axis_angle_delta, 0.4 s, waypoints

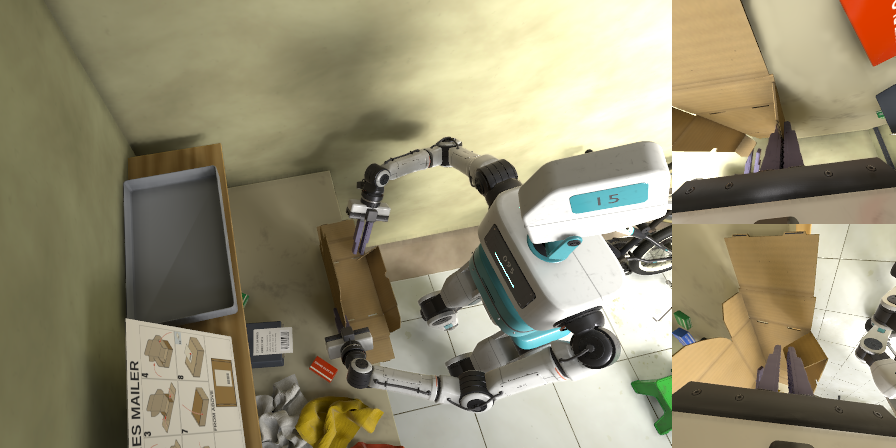R 412 -293 848, 38 52 -77, -92 26 -28, 12. L 539 -120 824, -7 -83 -56, 100 -8 0, 2. Base. Camera 715 287 2235, -17 -44 -88, -95 32 2

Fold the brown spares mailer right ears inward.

right position: 5.4 -7.8 -1.3; rotation: 0.42 0.73 0.54 5.4
left position: 0.0 0.0 -0.1; rotation: -0.30 -0.66 0.69 0.3; gripper: 0.0
base: 0.0 0.0 0.0
